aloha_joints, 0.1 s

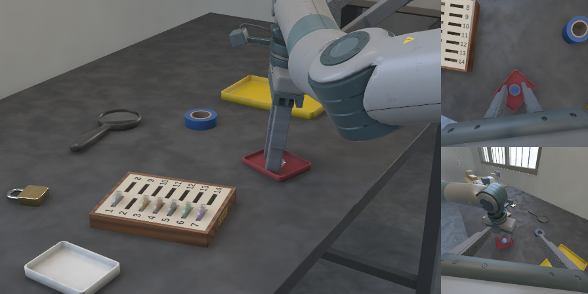R joints 17 44 3 121 -105 72 -9, 609 -292 212, 61 61 -50, 66 -75 -11, 128. L joints 67 -13 -74 55 -128 93 87, 660 -164 18, 12 6 -99, 41 -91 0, 39. Torso joints 713. Camera 295 841 552, 38 -82 -43, -91 -41 -1
[1.167, -0.225, -1.295, 0.959, -2.238, 1.620, 1.524, 0.30, 0.298, 0.765, 0.055, 2.117, -1.832, 1.260, -0.153, 1.00, 0.713]

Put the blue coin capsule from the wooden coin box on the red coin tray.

[1.172, -0.215, -1.298, 0.993, -2.244, 1.628, 1.535, 0.36, 0.298, 0.765, 0.055, 2.118, -1.832, 1.260, -0.153, 1.00, 0.713]
